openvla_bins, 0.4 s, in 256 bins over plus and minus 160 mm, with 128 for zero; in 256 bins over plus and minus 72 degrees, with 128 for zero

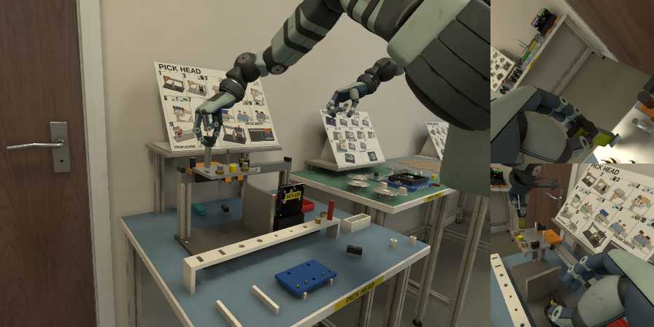R 282 -148 818, -29 89 -35, -91 -14 39, 29, tips 12 18 105, 20 60 105, 5 61 105, -8 34 55. L -90 -59 681, -5 98 21, 83 -8 55, 11, tips 12 -26 104, 20 -50 105, 6 -51 105, -9 -36 47. Base. Camera 401, 5 -98 -21

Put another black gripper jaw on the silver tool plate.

128 128 128 128 128 128 93 128 128 128 128 128 128 128 128 128 128 128 128 129 130 129 128 123 127 0 128 128 128 128 128 128 128 128 128 128 128 128 128 128 128
